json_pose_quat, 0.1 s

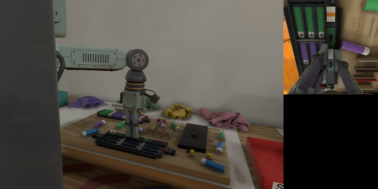R 670 -33 55, 0 0 -100, 100 -9 0, 11. Base. Camera 66 -214 316, 95 25 -20, 26 -96 5
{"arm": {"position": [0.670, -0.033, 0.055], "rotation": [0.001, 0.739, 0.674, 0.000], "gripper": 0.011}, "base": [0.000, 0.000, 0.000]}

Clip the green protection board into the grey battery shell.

{"arm": {"position": [0.670, -0.032, 0.048], "gripper": 0.000}}
